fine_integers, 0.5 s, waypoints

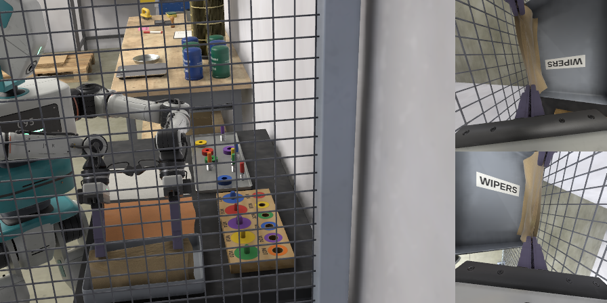R 573 -13 971, 42 -27 -87, 73 -46 50, 3. L 672 147 972, 42 -26 -87, -74 46 -50, 2. Base. Camera 1752 -500 1756, -73 55 -40, 62 79 -5
57302,-1267,97108,23267,12904,3457,256,67228,14738,97195,-13662,24634,-6572,213,0,0,0

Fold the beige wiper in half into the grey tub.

54094,722,94927,23272,12900,3428,505,64043,16823,94897,-13662,24634,-6572,0,-1,1,1
